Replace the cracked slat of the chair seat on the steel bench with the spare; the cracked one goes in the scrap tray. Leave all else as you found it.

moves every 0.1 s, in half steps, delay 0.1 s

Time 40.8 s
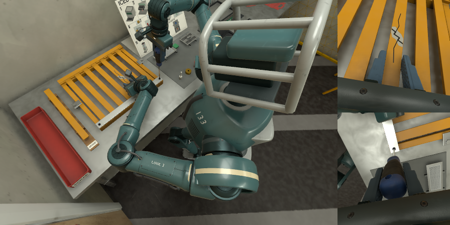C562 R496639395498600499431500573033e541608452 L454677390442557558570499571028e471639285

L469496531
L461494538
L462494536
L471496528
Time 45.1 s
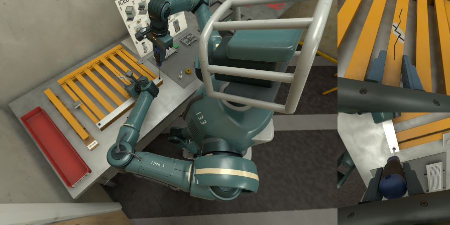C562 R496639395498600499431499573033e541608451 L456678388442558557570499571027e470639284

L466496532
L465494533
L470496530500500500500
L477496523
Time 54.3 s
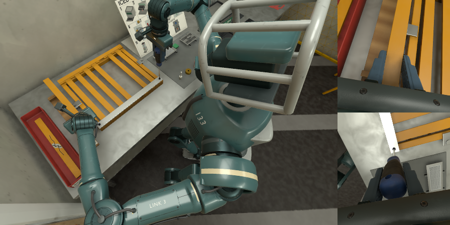C562 R496639395498600499431500573033e541609451 L410669337449570549570500572027e469622241

L571492592505500506500
L572492593505500506500
L572492593506500505500e492502567
L572492593506502505500
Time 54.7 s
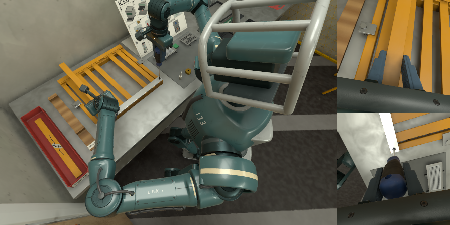C562 R496639395498600499431500573033e541609451 L425667357446566552570500572027e467623253

L572492590505502506500
L567496587506500505500
L564500581506500505500
L558508569507500508500e511510568
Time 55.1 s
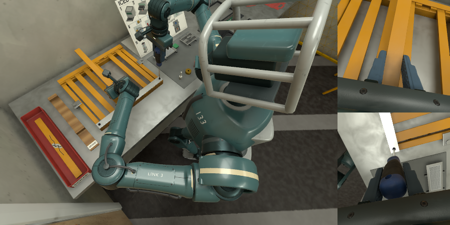C562 R496639395498600499431500573033e541608452 L440666377444562555570500572027e466624270

L552514560507500508500e512514557
L541514549506502505500
L530512536505500504500
L518506519503500502500
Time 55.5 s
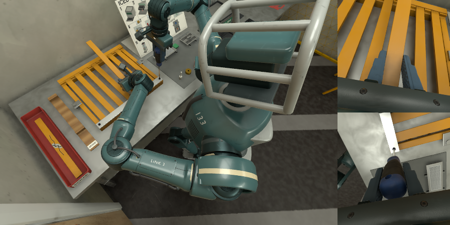C562 R496639395498600499431500573033e541609451 L451668389442557558570500571027e469628284

L505502506
hold
hold
L500512500500498503500
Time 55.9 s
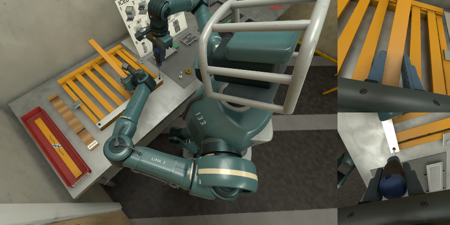C562 R496639395498600499431500573033e541609451 L452669391441556558570499571027e470629286

L501524498
L503528500
L502524497
L504518495
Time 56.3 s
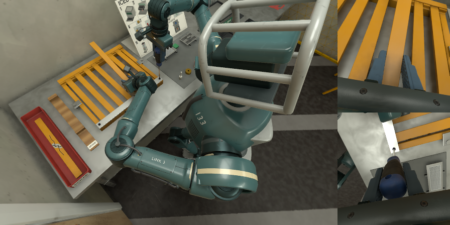C562 R496639395498600499431500573033e541609451 L453674391440555558569500572027e470632286

L506512492
L509506492
L509502492
hold
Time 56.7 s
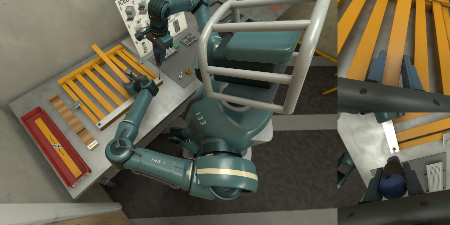C562 R496639395498600499431500573033e541609451 L454676389440555558569500572027e470634285

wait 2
L504500498
hold
L504498498498500499500
L505496496497500498500
L505494496
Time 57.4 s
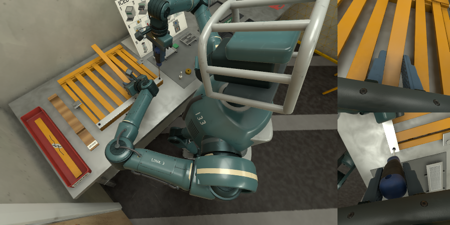C562 R496639395498600499431500573033e541609451 L454676389440555558569500572027e470634285

L505496496498500496500
L505502496495500494500
L508508496490500490500
L508514496488500489500
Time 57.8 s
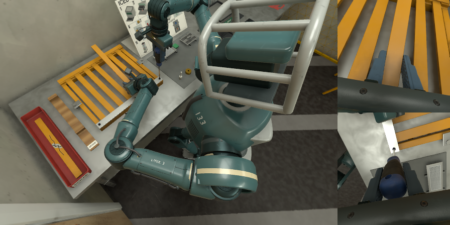C562 R496639395499600499431500573033e541609451 L454675389441558557569500572027e470633285

L510514493487500487500
L513514490488500489500
L514514488490500490500
L515512487492500491500
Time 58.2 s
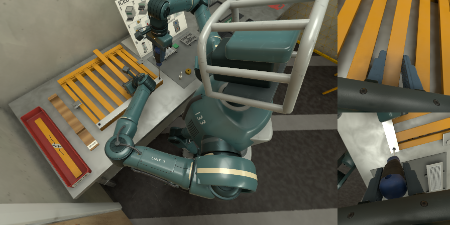C562 R496639395499600498431500573033e541609451 L454677389446566552570500572027e470632287

hold
L514504488
hold
L513502490497500498500
L509500494502500501500
L506496499505500506500
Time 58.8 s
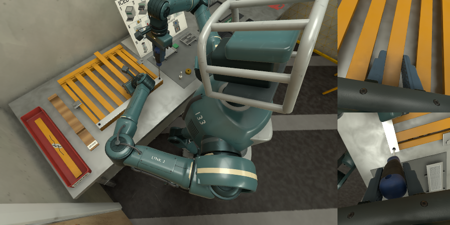C562 R496639395499600498431500573033e541609451 L454678389447568551570500572027e470632287

L503490500510500510500e498498493
L504486498513500513500
L504486498511500508500
L504490498506500505500
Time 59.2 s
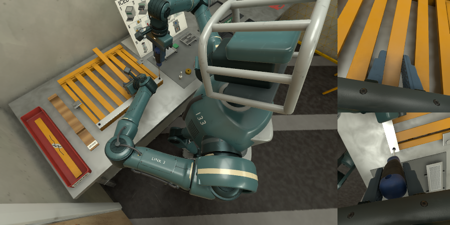C562 R496639395498600499431500573033e541609451 L455676389442560555569501572027e470632286

hold
L500496500
L501498498498500499500
L501498498497500498500
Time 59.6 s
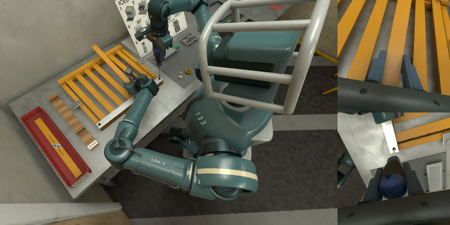C562 R496639395498600499431500573033e541609451 L455675388441557557569500572027e470632285

hold
hold
L501504498495500496500
L503508500492500494500
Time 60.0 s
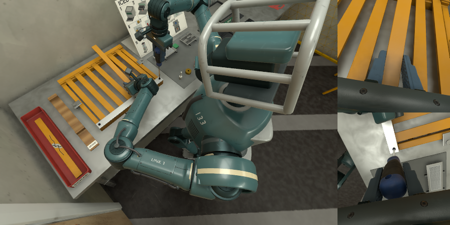C562 R496639395498600499431500573033e541609451 L455675388442558556570500572027e470632285

L504512498490500490500
L502514497490500490500
L504512495490500490500
L505510494492500491500
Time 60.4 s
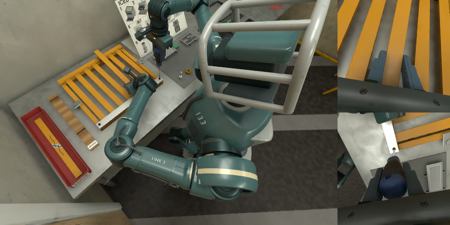C562 R496639395498600499431500573033e541609451 L456677388446567552570500572027e470631286

L502506497
hold
hold
L510502490
L521504479499498502500
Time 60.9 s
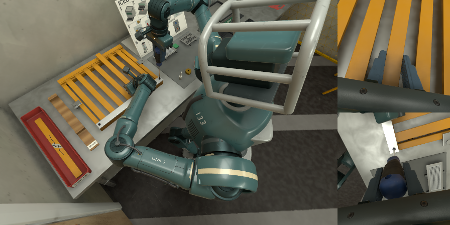C562 R496639395498600499431500573033e541609451 L457678387449570550570500572027e470631287

L524504475497498500500
L523504477498500499500
L517504481498500499500
L513504487497500498500
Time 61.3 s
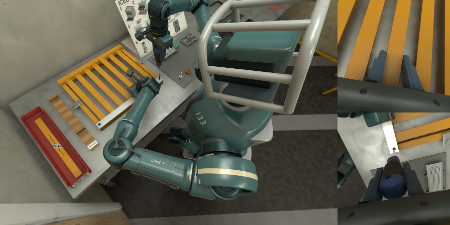C562 R496639395498600499431500573033e541609451 L461679383449570549569500572027e469631284

L506504495495500496500
L504506498494500495500e501492506
L499504502e501490506
L496504505
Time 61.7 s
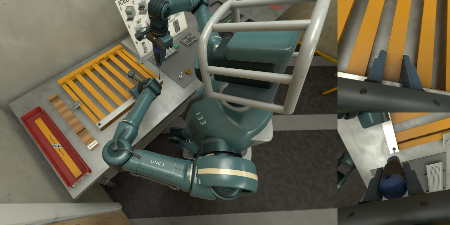C562 R496639395498600499431500573033e541609451 L463679381450573547569500572027e469630284

L490504510
L485504513
L482504517
L482502517
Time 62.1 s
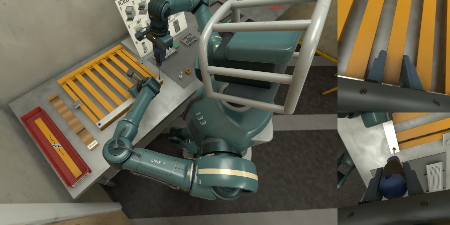C562 R496639395498600499431499573033e541609451 L462679382451573547569500572027e469630285

L487502510
L494502505500500500500
hold
hold
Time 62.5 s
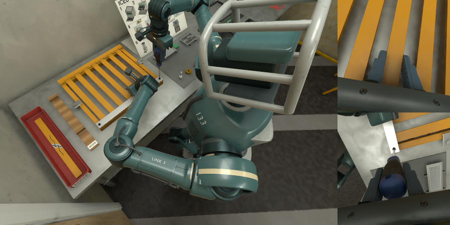C562 R496639395498600499431499573033e541609451 L460680384451573547569500572027e470630286

R499508502498522499500 L495504504500500500513
R499508502498546499500
R500508500500572500500
R500510500502592501500 L500496500
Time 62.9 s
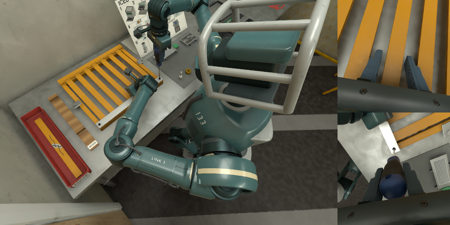C562 R496639395498600499450500587033e541609451 L459680384451574547569501572040e470630286

R500510500500602500500 L506478495
R499510502500604500500e506492499 L513458487
R500510500500604500500 L514446478
R500510500500604500500 L511442468500500500514
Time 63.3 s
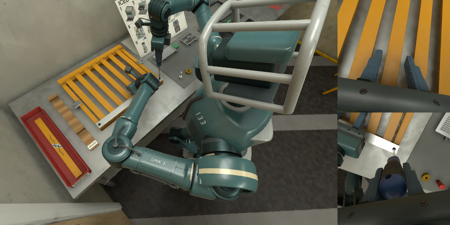C562 R496639395498600501524500597033e541608451 L461674382451573547569500572040e469628285

R500510500500604500500 L502446448502500501500
R500510500500604500500 L490450427503500502500
R500510500500604500500e501494498 L480454414505500504500e492474406
R499510502500604500500e504490498 L475458408505500506500e494476395
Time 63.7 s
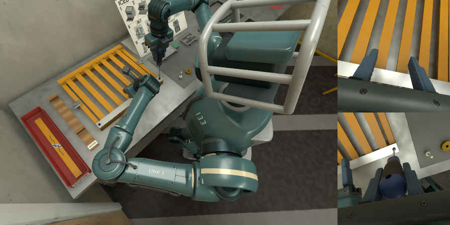C562 R496639395498600502585500552033e541607451 L461662369450571548569500572054e467621274

R499510502500604500500 L474460405505500506500e502484388
R500510500500604500500 L476462403506500505500e512488386
R500510500500604500500 L474462405506500505500e522488386
R500510500500600500500 L473460404504500505500
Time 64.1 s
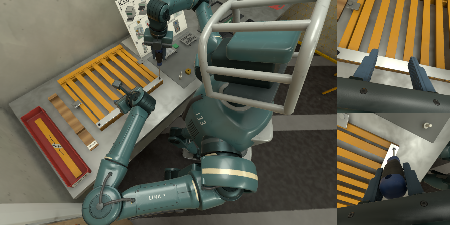C562 R496639395500600503597500478033e541605450 L456652348446566552569500572054e467617250

R500510500500582500500 L474460405504500505500
R500510500500560500500 L474460405505500506500
R499510502500532500500 L475462408506500505500e561496393
L476464413505500504500
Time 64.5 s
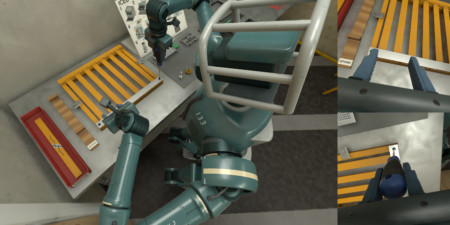C562 R497639395502600502572500431033e541604450 L451643326443562555570500572054e476616225

L481470433502500504500
L485478453502500504500
L493490477502500501500
hold
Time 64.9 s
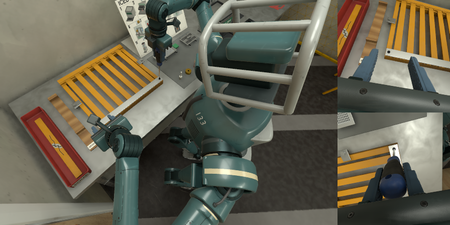C562 R497639395502600502571500429033e541604450 L447637313441558556570501572054e488616209

hold
hold
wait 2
R500494500
R500480500500498500500
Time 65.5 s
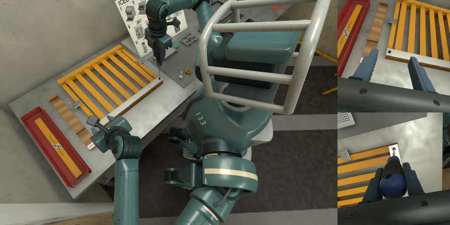C562 R496639395502600502571500429033e541604450 L447637312442559556570500572054e489616208

R500472500500480500500
R498476499500458500500
R498482499500434500500e500488497
R500484500498414499500
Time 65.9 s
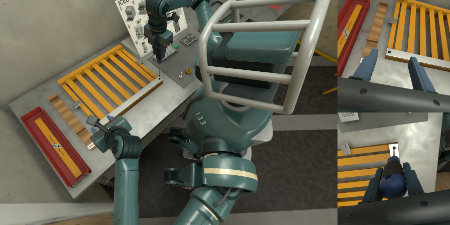C562 R496635395501600502581500442033e540603450 L447637313442559556570500572054e489616208

R497488500498406499500
R493496500500404500500
R491500498499404502500
R490500497500404500500e493502500
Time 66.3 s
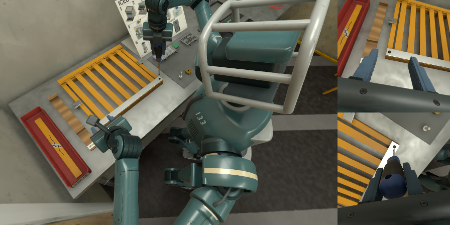C562 R496632395500600502600500506033e539602449 L447637313442559556570501572054e489616208

R487500497500404500500e492498497
R484500498500406500500e490502497
R487500497500424500500e488504499
R491500498498446499500e493502500
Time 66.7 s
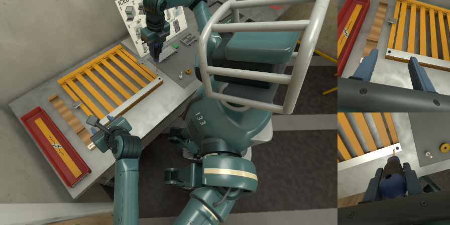C562 R493632395498600502571500571033e537603449 L447637313442559556570500572054e489616208

R496500499500470500500
R498500499500490500500
hold
hold
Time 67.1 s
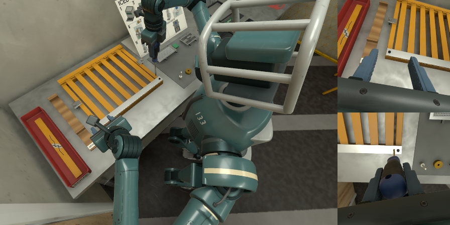C562 R492632394498600501550500587033e536603449 L447637313442559556570500572054e489616208

R519508505499502502500
R534516505500502503500
R528518503
R510518500
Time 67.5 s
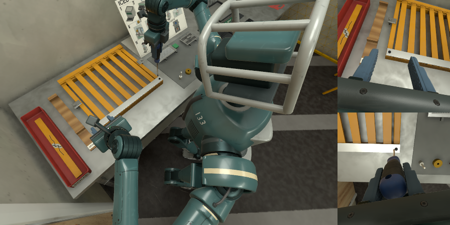C562 R495634395497600501551500586033e539605450 L447637313442559556570500572054e489616208

R500516500
R499510502
R500506500 L500500500
R500502500
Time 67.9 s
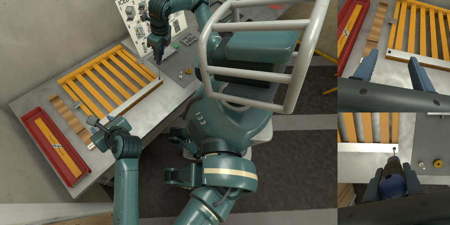C562 R496637395497600501551500586033e540607451 L447637313442559556570500572054e489616208

hold
hold
R501500498
R501504498
R500508500
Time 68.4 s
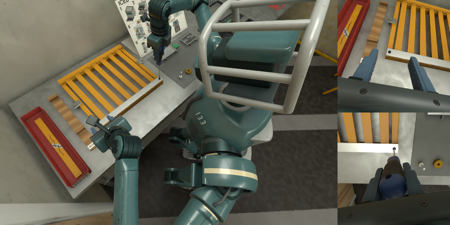C562 R496638395497600501551500586033e540607451 L447637313442559556570501572054e489616208

R500512500500504500500
R500512500500522500500
R500510500500542500500
R500510500500568500500
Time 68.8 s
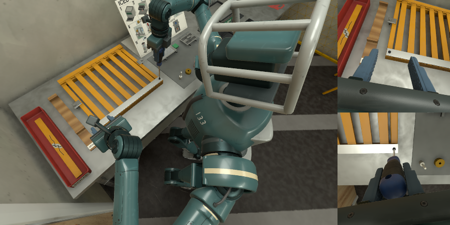C562 R497639395497600502557500582033e541608451 L447637313442559556570501572054e489616208

R500510500500588500500e503494500
R499510502500598500500e504490498
R499510502500600500500
R500510503500598500500
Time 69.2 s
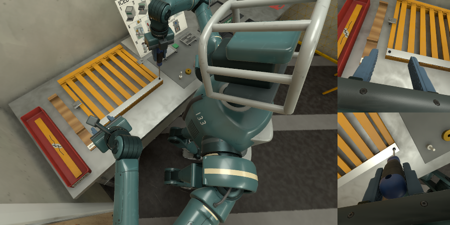C562 R497639395498600503594500535033e541606451 L447637312442559556570500572054e489616208

R500510503500598500500
R502510501500600500500
R502510501501600498500e503494500
R502510501501600498500e506492499
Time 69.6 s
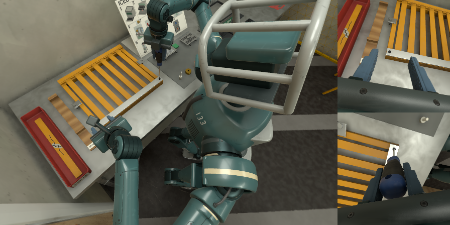C562 R497639395500600503593501463033e540606451 L447637312442559556570500572054e489616208

R502510501501600498500e506494499
R502510501501598498500
R502510501501598498500
R502510501501600498500
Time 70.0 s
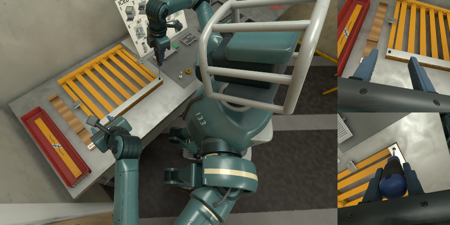C562 R497639395502600502543501410033e541604450 L447637312442559556570500572054e489616208

R502510501500600497500
R502510501498600499500e507502500
R502510501500600500500e512498501
R501510498501598498500e509498502
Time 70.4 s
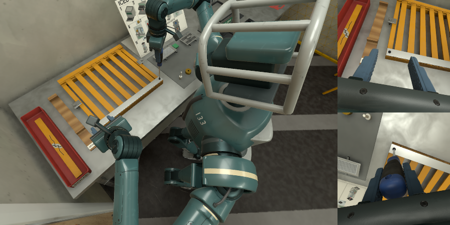C562 R497639395502600499470500405033e542604450 L447637313442559556570501572054e489616208

R500510500500600497500e510500503
R500510500498600499500
R502510501498596499500
R501510498498578499500
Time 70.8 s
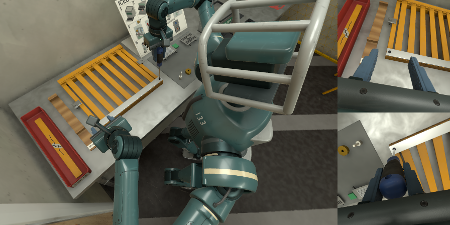C562 R497639395501600498413500450033e544603450 L447637313442559556570501572054e489616208

R501510498498556499500
R500510500498532499500
hold
hold
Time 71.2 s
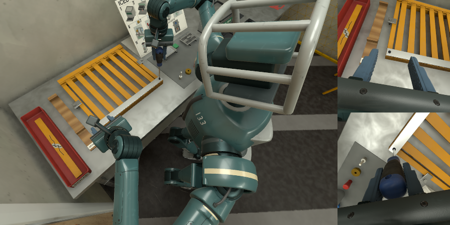C562 R497639395500600497400500491033e545603451 L447637313442559556570500572054e489616208

hold
R501506498498490499500
R501498498498482499500
R501482498498486499500
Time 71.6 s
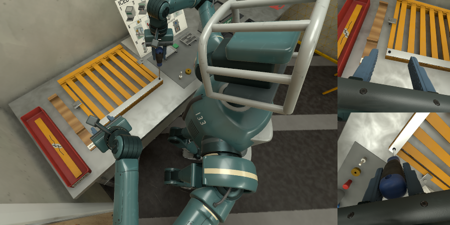C562 R497639395500600497401500488033e545603451 L447637313442559556570500572054e489616208

R500468497498492499500
R487468487500478500500
R471478475500454500500e467460480
R454488458500424500500
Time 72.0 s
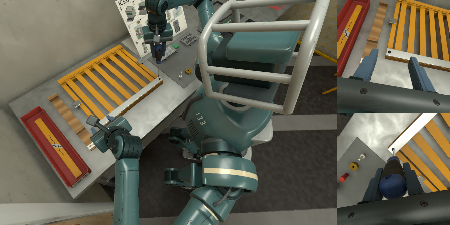C562 R495634393501600497404500472033e543600449 L447637313442559556570501572054e489616208

R443492446500404500500
R435498440500394500500
R432500438497392500500e419474451
R433500436497392500500e422480448
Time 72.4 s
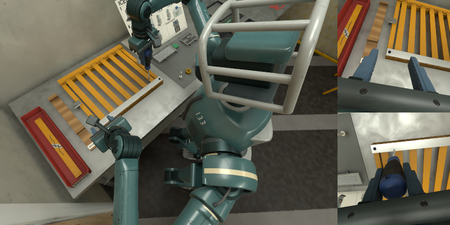C562 R482632381503600499447501415033e528592441 L447637313442559556570501572054e489616208

R435500437499394502500e422490443
R433500439500392500500e422498441
R432500438500392500500e427502437
R432500438499392502500e433508436
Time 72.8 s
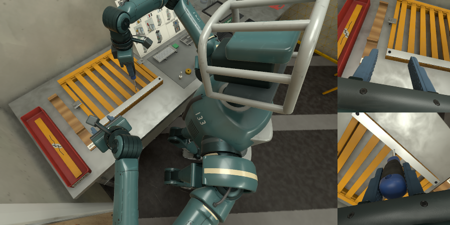C562 R467632367504600501526500403033e510589429 L447637313442559556570501572054e489616208

R432500438499392502500e438512433
R432500438499392502500e443512429
R433500436500392500500e449512426
R433500436500394500500e454512422
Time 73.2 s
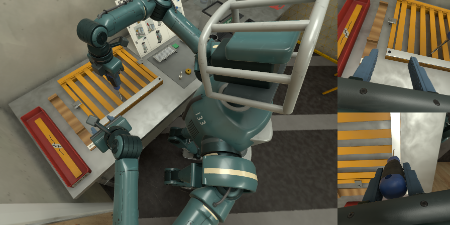C562 R452632353502600503588500453033e496591413 L447637313442559556570501572054e489616208

R433500439499394502500e458518423
R435500440499392502500e467516422
R440498444499396502500e475512423
R451498455499414502500e483508434
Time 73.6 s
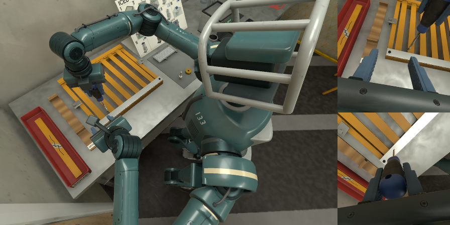C562 R438633339499600503595500532033e487595395 L447637313442559556570501572054e489616208

R466498472499438502500
R481498488499468502500
R494498498502490501500
hold
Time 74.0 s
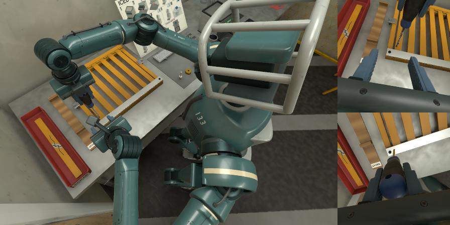C562 R432633334498600502576500565033e484597384 L447637313442559556570501572054e489616208

hold
hold
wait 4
R496506479
R489512462
